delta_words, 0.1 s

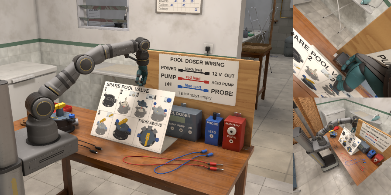R -40 458 1599, -28 87 -41, 44 50 75, 9, tips 14 23 90, 15 53 91, 5 36 62. Base. Camera 725, 0 31 95, 100 0 0

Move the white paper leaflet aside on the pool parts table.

R down 2 tipaway 0 close 2t501505499i500497499m500500501 B500500500
